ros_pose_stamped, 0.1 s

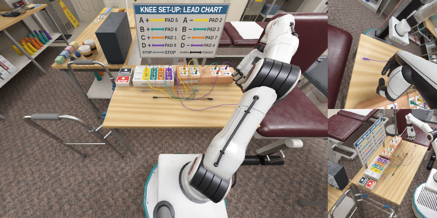R 588 -322 118, 33 -1 -94, -82 49 -29, 3, tips 24 49 155, 25 84 157, 9 62 105, -14 57 94, -30 55 84. Base. Head 0 54. Camera 15 155 625, 58 0 -81, 0 -100 0
pose: {position: {x: 0.5885, y: -0.3225, z: 0.1183}, orientation: {x: -0.497, y: 0.851, z: -0.088, w: 0.145}}
gripper: {position: 0.0028}
thumb: {thumb_x: 0.0242, thumb_y: 0.0491, thumb_z: 0.1547}
index: {index_x: 0.0252, index_y: 0.0844, index_z: 0.1571}
middle: {middle_x: 0.0093, middle_y: 0.0622, middle_z: 0.1047}
ring: {ring_x: -0.0139, ring_y: 0.0570, ring_z: 0.0936}
little: {little_x: -0.0301, little_y: 0.0553, little_z: 0.0843}
base: {forward: 0.0000, left: 0.0000, turn_left: 0.000}
head: {pan: 0.001, tilt: 0.951}

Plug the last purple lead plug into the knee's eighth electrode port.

pose: {position: {x: 0.5682, y: -0.3230, z: 0.1127}, orientation: {x: -0.545, y: 0.829, z: -0.103, w: 0.075}}
gripper: {position: 0.0027}
thumb: {thumb_x: 0.0240, thumb_y: 0.0489, thumb_z: 0.1550}
index: {index_x: 0.0247, index_y: 0.0841, index_z: 0.1568}
middle: {middle_x: 0.0092, middle_y: 0.0622, middle_z: 0.1047}
ring: {ring_x: -0.0139, ring_y: 0.0569, ring_z: 0.0935}
little: {little_x: -0.0297, little_y: 0.0553, little_z: 0.0841}
